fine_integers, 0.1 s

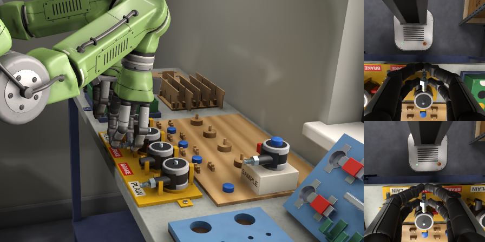R 279 -46 65, -16 0 -99, 0 100 0, 0, tips 18 -5 146, 18 7 146, -18 13 146, -18 -16 147. L 280 120 65, -17 0 -99, 1 100 0, 0, tips 18 5 146, 18 -8 146, -18 -14 146, -18 15 147. Base. Camera 60 -878 442, 35 86 -36, 93 -36 5
27904,-4560,6494,-40,-29768,-56,0,1836,-544,14607,1842,735,14597,-1842,1332,14650,-1842,-1618,14689,28008,12040,6535,-101,-29727,-65,0,1827,506,14572,1842,-791,14599,-1842,-1422,14649,-1842,1528,14684,0,0,0

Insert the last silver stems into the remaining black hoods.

26019,-6134,4008,-38,-29668,1,0,1836,-316,14510,1842,293,14423,-1842,722,14467,-1842,-1028,14470,26172,10624,3931,-93,-29651,1,0,1826,251,14449,1842,-477,14488,-1842,-870,14494,-1842,885,14465,10,-1,0
